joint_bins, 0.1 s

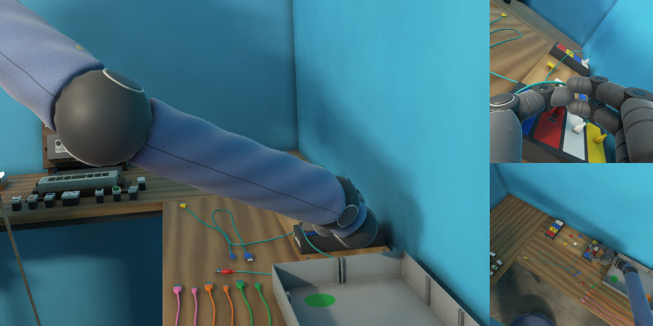R joints 47 50 -76 74 -18 52 100, 823 -214 100, 17 97 -15, 85 -7 52, 0, tips 0 -8 159, 15 3 160, -15 5 159. Torso joints 862. Base. Camera 340 -1481 537, 23 94 -24, 97 -25 -6

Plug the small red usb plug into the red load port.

128 128 128 127 128 128 128 0 128 128 128 128 128 128 128 128 128 128 128 128 128
